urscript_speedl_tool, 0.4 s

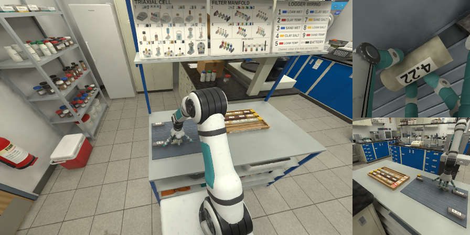R 10 769 567, -1 100 5, -16 -5 99, 38, tips 0 -30 147, 109 -35 133, 15 21 147, -14 20 148, -111 -36 131. Base. Camera 1663, 0 68 74, 100 0 0

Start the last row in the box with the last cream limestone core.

speedl(in_tool([0.000, 0.000, 0.000, 0.00, 0.00, 0.00]), a=5)
rq_move(228)
set_thumb([0.000, 0.063, -0.034])
set_index([-0.021, 0.006, 0.020])
set_middle([-0.032, -0.046, -0.029])
set_ring([0.027, -0.042, -0.030])
set_little([0.022, 0.009, 0.019])
set_base([0.000, 0.000, 0.000])
